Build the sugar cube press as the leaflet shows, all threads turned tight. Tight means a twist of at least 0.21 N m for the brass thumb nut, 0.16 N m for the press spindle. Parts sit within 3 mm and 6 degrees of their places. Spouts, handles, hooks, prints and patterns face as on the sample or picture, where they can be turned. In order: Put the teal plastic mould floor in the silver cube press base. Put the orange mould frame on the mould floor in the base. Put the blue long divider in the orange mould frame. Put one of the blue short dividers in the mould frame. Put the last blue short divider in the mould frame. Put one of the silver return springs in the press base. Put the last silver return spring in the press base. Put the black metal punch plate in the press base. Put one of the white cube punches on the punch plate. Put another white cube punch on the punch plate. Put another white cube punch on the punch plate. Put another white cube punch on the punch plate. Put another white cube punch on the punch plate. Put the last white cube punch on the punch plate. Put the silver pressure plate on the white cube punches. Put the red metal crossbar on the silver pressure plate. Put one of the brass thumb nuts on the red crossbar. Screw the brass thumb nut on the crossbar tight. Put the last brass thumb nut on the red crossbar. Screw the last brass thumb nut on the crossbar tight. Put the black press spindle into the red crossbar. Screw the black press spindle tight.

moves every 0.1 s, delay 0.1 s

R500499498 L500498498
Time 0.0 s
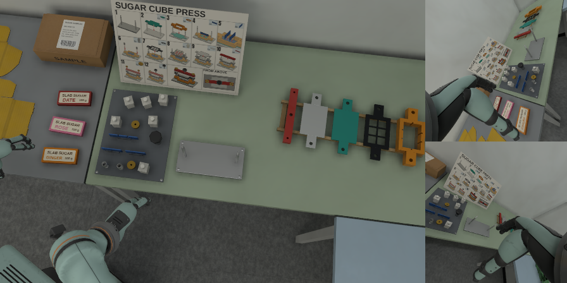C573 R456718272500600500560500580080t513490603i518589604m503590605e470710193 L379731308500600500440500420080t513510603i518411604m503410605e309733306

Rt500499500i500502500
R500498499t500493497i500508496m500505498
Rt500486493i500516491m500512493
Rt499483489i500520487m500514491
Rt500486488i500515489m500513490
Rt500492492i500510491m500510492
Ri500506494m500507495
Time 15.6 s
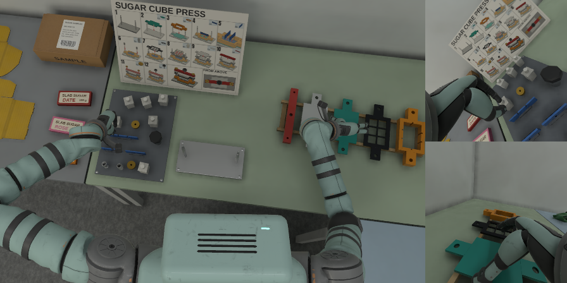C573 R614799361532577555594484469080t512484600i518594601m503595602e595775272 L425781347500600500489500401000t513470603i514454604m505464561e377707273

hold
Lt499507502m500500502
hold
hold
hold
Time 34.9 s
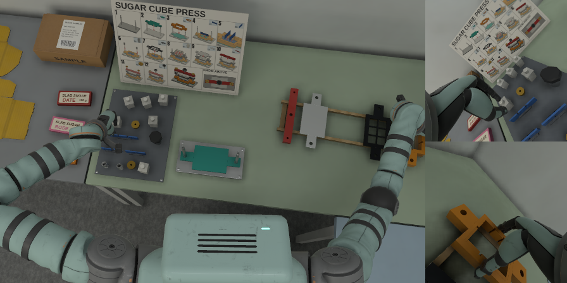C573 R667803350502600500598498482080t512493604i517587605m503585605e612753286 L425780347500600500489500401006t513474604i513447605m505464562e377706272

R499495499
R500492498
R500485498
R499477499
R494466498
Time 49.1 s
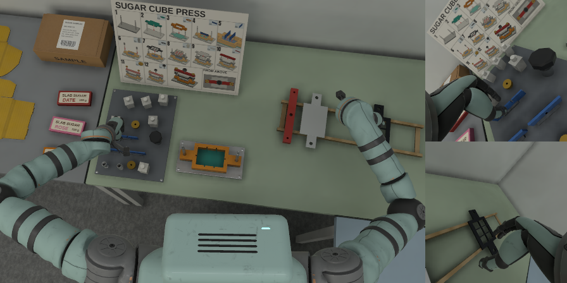C573 R622778350498600500600502508053t513506605i518572606m504573605e624745278 L427798347500600495489495401006t513474604i513447605m505464562e380718278

R552504507500517498500
R547503507500515499500
R536502505500512499500
R524501503501508499500e489504511
R512500501501504499500e491506507
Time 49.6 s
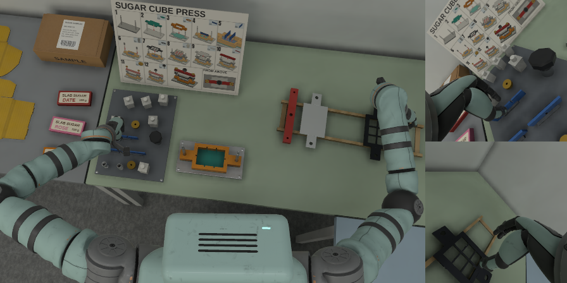C573 R645780354499600500598501483053t513506605i518572606m504573605e620745283 L427798348499600495489495401006t513474604i513447605m505464562e380718278

hold
hold
hold
hold
hold
L500505500
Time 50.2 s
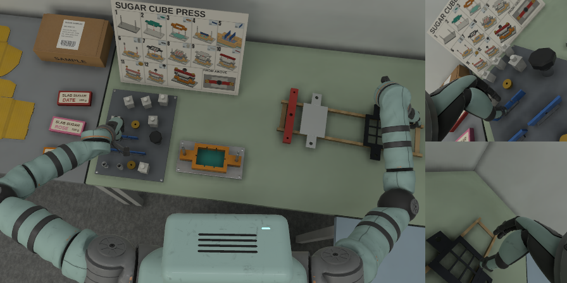C573 R645781354500600500598500482053t513506605i518572606m504573605e620746283 L427798347499600495489495401006t513474604i513447605m505464562e380718278

L500511501
L500513501500501500500
L499512500
L500507499
hold
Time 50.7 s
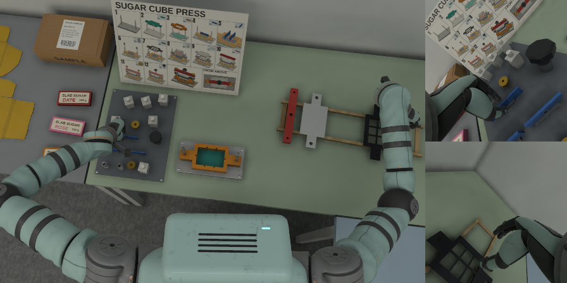C573 R645781354500600500598500482053t513506605i518572606m504573605e620746283 L426804348499600495488495401006t513474604i513447605m505464562e381722279

hold
Lt500497500i500502500
Lt500495500i500504500
Lt500495500
Lt500495500i500504500
Lt500495500i500504500
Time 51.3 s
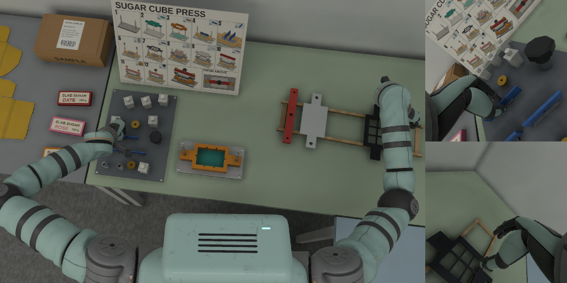C573 R645781354500600500598500482053t513506605i518572606m504573605e620746283 L427805348499600495488495401000t513470605i513451605m505464562e381722279

Lt500495500i501504500
Lt500495500i501505500
Lt500497499i500503499
Lt501492496i501509496m500500498
Lt502486493i503514493m500500497
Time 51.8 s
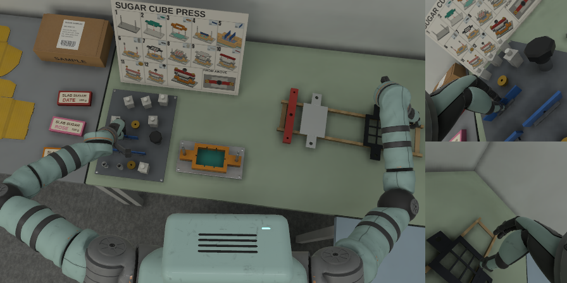C573 R645781354500600500598500482053t513506605i518572606m504573605e620746283 L427804348499600495488495401000t513466605i514454606m505464562e381722279

Lt502484493i503515493
Lm500500497
hold
Lm500500497
hold
hold
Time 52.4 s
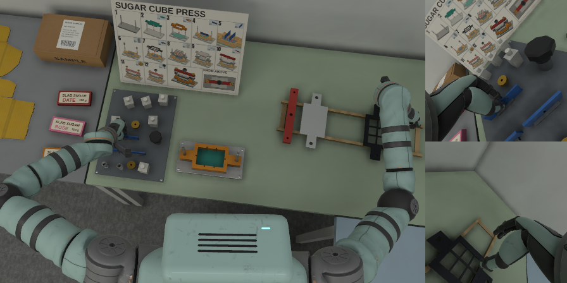C573 R645781354500600500598500482053t513506605i518572606m504573605e620746283 L427805348499600495488495401000t514465604i518455605m505463557e381722279

L500496499m500500498
L500493499
L500487499
L500479499t501486494m500499498
L500467499
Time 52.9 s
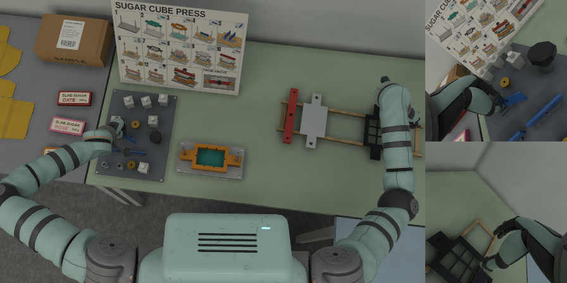C573 R645781354500600500598500482053t513506605i518572606m504573605e620746283 L427799348499600495488495401000t512464603i518455605m505463554e380719278

L500456500
L500450499t506487495i499515493
L502447498
L510450497499500500500
L521457494i502513494
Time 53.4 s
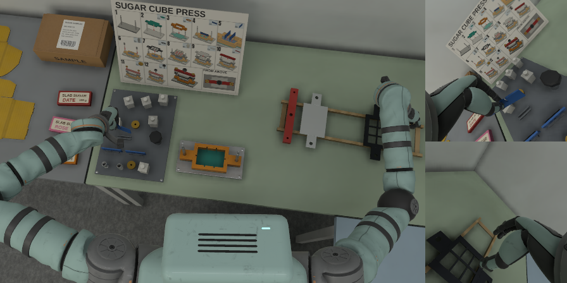C573 R645781354500600500598500482053t513506605i518572606m504573605e620746283 L428773348499600495488495401000t512465604i514455605m505462553e378704275

L535474490499499500500
L546490488498498500500
L551497487e516512533
L552499486499499500500e522512537
L552499485498499500500
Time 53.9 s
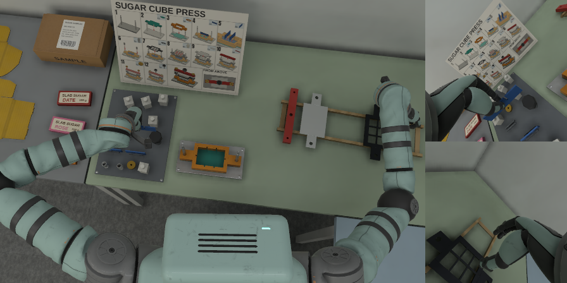C573 R645781354500600500598500482053t513506605i518572606m504573605e620746283 L453767342499600492490492401000t513465604i514455605m505462553e385707288

L552498485498499500500
L552499486499499500500
L552499486499499500500
L551499485498499500500
L550499485498499500500
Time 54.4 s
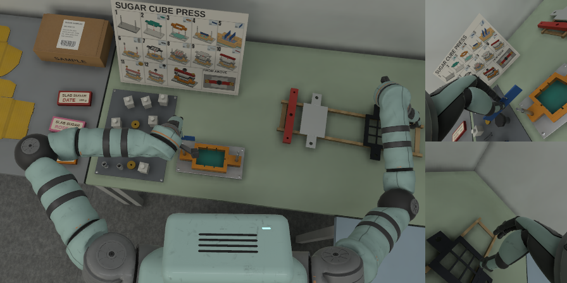C573 R645781354500600500598500482053t513506605i518572606m504573605e620746283 L482767334498599489492489401000t513465604i514455605m505462553e406712310

L546503487
L539509489499499500500
L525517492
L512525495
L503529497
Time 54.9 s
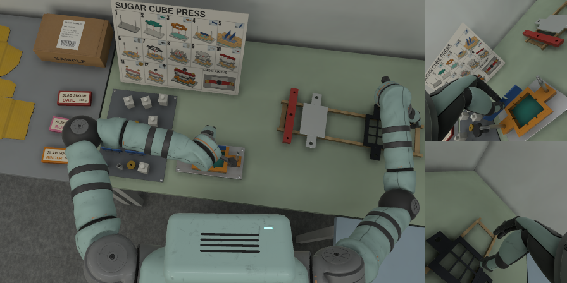C573 R646781354500600500598500482053t513506605i518572606m504573605e620746283 L500775330498599487494487401000t514465604i514455605m505462553e425717319

L499531498
L499531499
L499530499
L499524499
L499517499
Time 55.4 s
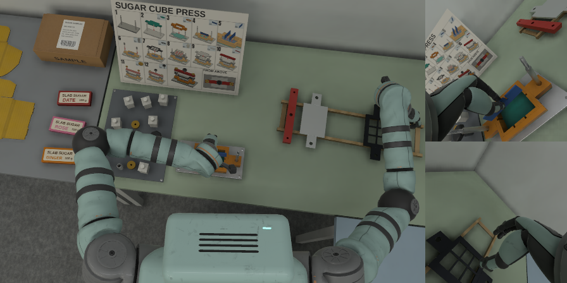C573 R645781354500600500598500482053t513506605i518572606m504573605e620746283 L500792330498599487494487401000t514465604i514455605m505462553e426730316

L499509499
L499503499
hold
hold
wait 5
L498499499
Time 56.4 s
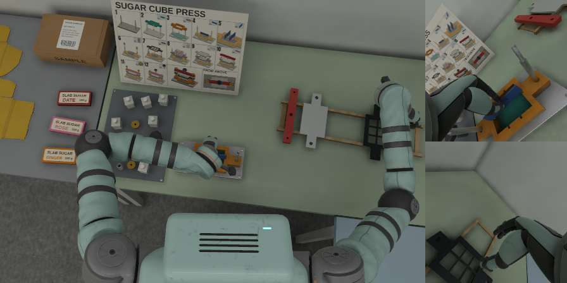C573 R645781354500600500598500482053t513506605i518572606m504573605e620746283 L500795330498599487494487401000t514465604i514455605m505462553e426732316

L497499499
hold
hold
hold
L499498499501501501500
hold
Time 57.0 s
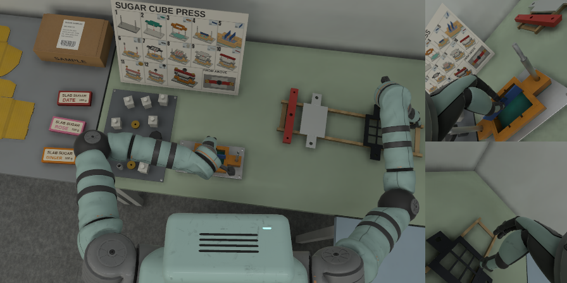C573 R645781354500600500598500482053t513506605i518572606m504573605e620746283 L500795330497599488493488401000t514465604i514455605m505462553e426732316

L499499498501502501500
L498499498501502502500
hold
L499499499
hold
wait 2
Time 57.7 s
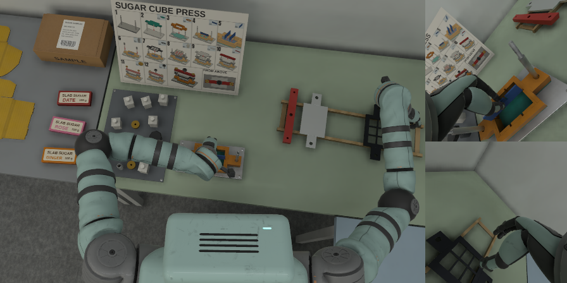C573 R645781354500600500598500482053t513506605i518572606m504573605e620746283 L499795329495599489491489401000t514465604i514455605m505462553e426731316

L500500499
L501501499501500500500t503485494i503514494
L501501499
hold
L499500499i494515492
hold
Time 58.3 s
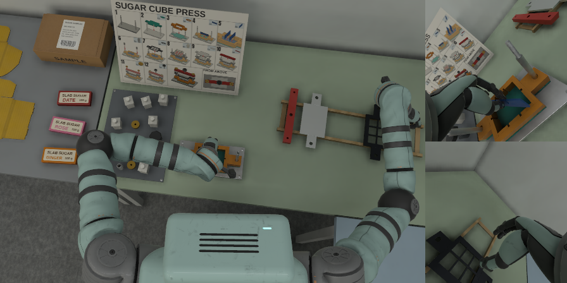C573 R645781354500600500598500482053t513506605i518572606m504573605e620746283 L500796329495599490492489401000t513463603i523458604m505462553e427732316

L499499500t505487494i495515492
L499499501t508487494i498515493
L499499501t511487494i500514493
L499499500
L499499500i501513494
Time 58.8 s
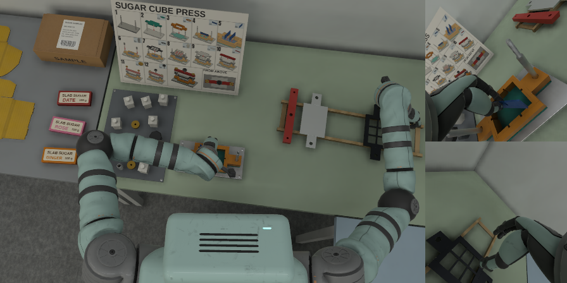C573 R645781354500600500598500482053t513506605i518572606m504573605e620746283 L500796330495599490491489401000t509464603i515456605m505462553e427732316

L498500500t512485494i502511495
L499500498503500500500
L500499497506500499500
L501499496507500499500
L500500496507500499500
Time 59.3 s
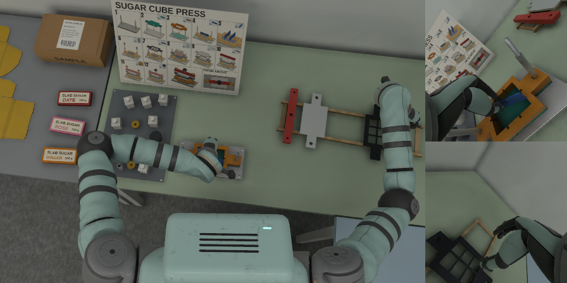C573 R645781354500600500598500482053t513506605i518572606m504573605e620746283 L500797330496600495491495400000t511465604i514456605m505462553e427734315

L498501496507500499500
L497501497506500499500
L498500498504500500500
hold
hold
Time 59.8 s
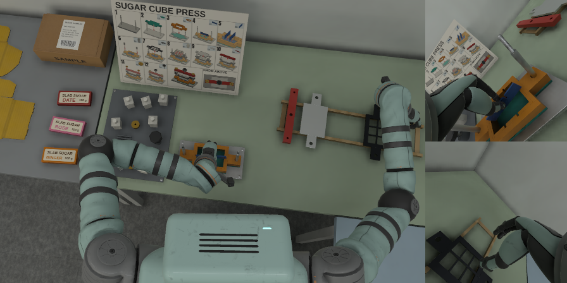C573 R645781354500600500598500482053t513506605i518572606m504573605e620746283 L500797329496600505491505401000t515465604i514455605m505462553e427737314

hold
L499497500498500500500
L499496500495500500500
L499494500493500501500t505484494i502513495
L500493501491500501500e501487505
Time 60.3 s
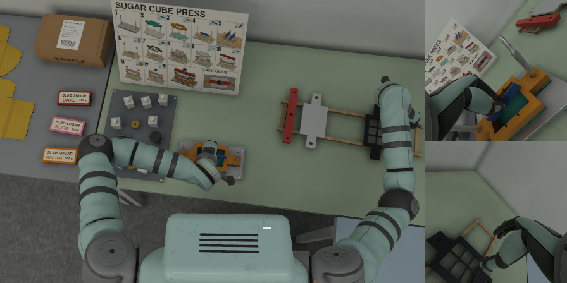C573 R645781354500600500598500482053t513506605i518572606m504573605e620746283 L500796329496600499491498400000t515465604i514455605m505462553e427735315

L500494501492500501500
L499495500495500500500t503486494i503515494
L499497499497500500500
L499498499t500487494i503516493
Lt498487494i500518491
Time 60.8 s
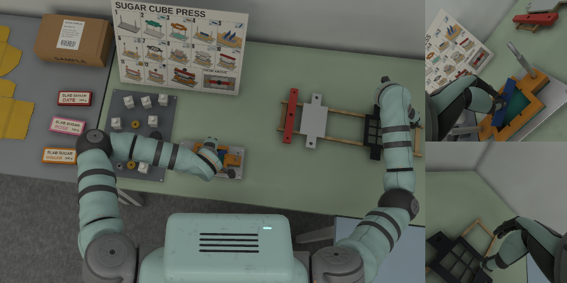C573 R645781354500600500598500482053t513506605i518572606m504573605e620746283 L500795329495599489491489401000t519463604i516454606m505462553e427731316

hold
Li503515493
hold
hold
Lt498485494
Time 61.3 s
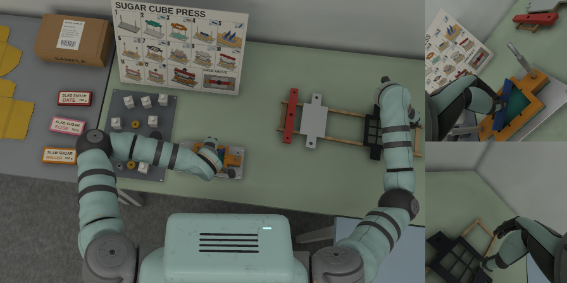C573 R645781354500600500598500482053t513506605i518572606m504573605e620746283 L500795329495599490491489401000t518464604i514455605m505462553e427731316

hold
hold
hold
Lt497486494i503516493
L499498499t496488495i502514494
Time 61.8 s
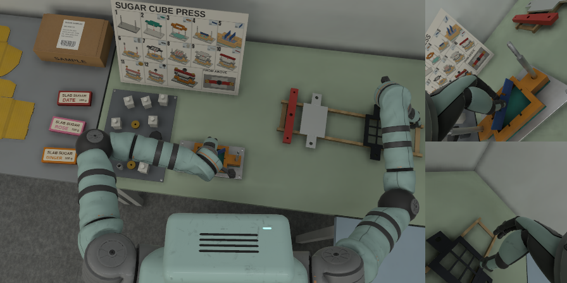C573 R645781354500600500598500482053t513506605i518572606m504573605e620746283 L500795329495599490491489401000t517464604i514455605m505462553e427731316

L499497499500502500500t496490496i502513495
L499497500500505500500t497491496i502512495
L498498500500509500500t498491497i502511496
L498499499501513501500t499491497
L498499499501516501500t499491497
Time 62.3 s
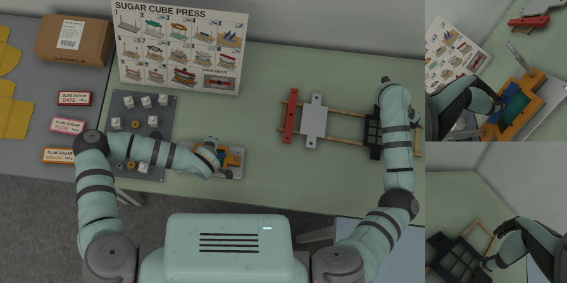C573 R645781354500600500598500482053t513506605i518572606m504573605e620746283 L499795330493599491478490403000t514465604i514454605m505462553e424731316

L498499500500517501500i502510496
L499499500500518501500t499492497
L499499500500518501500
L498499500500517501500
L498499499500514500500
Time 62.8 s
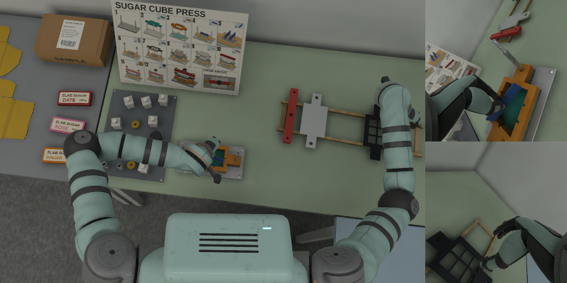C573 R645781354500600500598500482053t513506605i518572606m504573605e620746283 L499795330488599494447489416000t514465605i514455605m505462553e420728314

L498499499500510500500
L499499499500506500500
hold
hold
hold
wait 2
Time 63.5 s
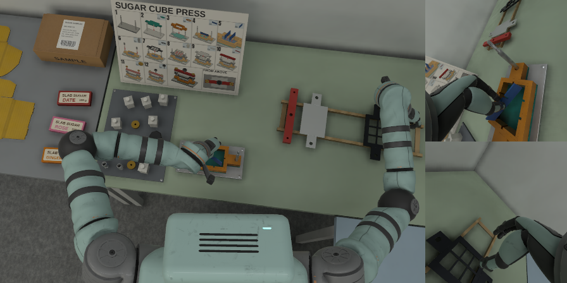C573 R645781354500600500598500482053t513506605i518572606m504573605e620746283 L499795330487599496439489421000t514465605i514455605m505462553e418727314

L499497499
L499496499500498500500
L499497499501494501500
L500498499501490501500
L500499499501486502500e512501505
L500499499501484502500
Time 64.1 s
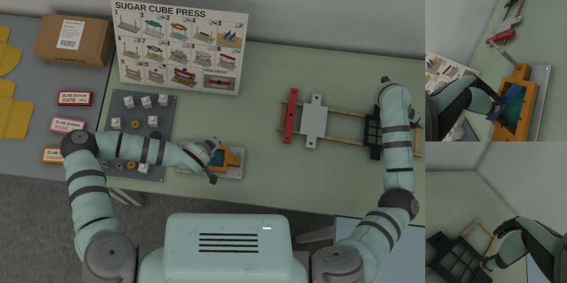C573 R645781354500600500598500482053t513506605i518572606m504573605e620746283 L499794330486599495449489415000t514465605i514455605m505462553e421728315

L500499498501483502500
L500499498501482502500
L500500499502483502500
L500500499502484502500
L499499499501488502500
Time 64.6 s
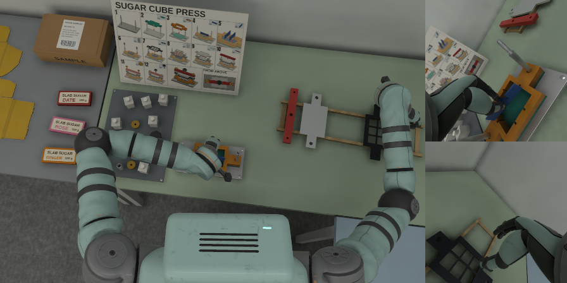C573 R645781354500600500598500482053t513506605i518572606m504573605e620746283 L499795330485599492479489403000t514465605i514455605m505462553e429730317

L499498499500492501500
Lt498492497i501509497
hold
hold
hold
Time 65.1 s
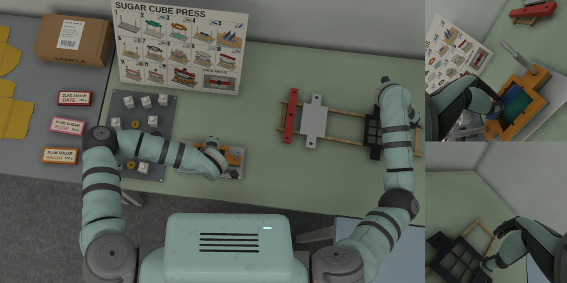C573 R645781354500600500598500482053t513506605i518572606m504573605e620746283 L499795330484598491489489401000t513465604i514454605m505462553e431730318

L500499499
hold
hold
hold
L499499499501498500500
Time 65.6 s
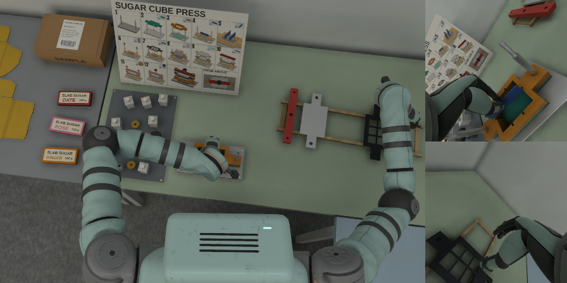C573 R645781354500600500598500482053t513506605i518572606m504573605e620746283 L499795330484598491489489401000t513465604i514454606m505462553e431730318

L499499499501496500500
L500499499502495500500
L500499498502494500500
L500499498502495500500
L500499499501496500500
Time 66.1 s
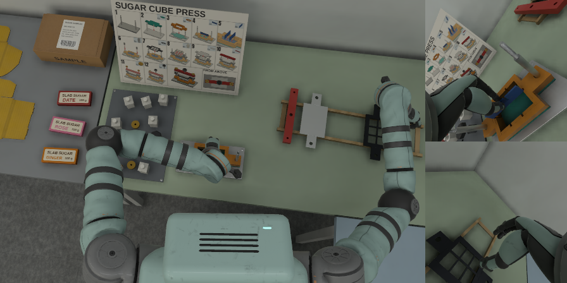C573 R645781354500600500598500482053t513506605i518572606m504573605e620746283 L500795330485599493498492400000t513465604i514454606m505462553e434730318

hold
hold
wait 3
L499499499501500499500
L499500499501499499500
L499501499
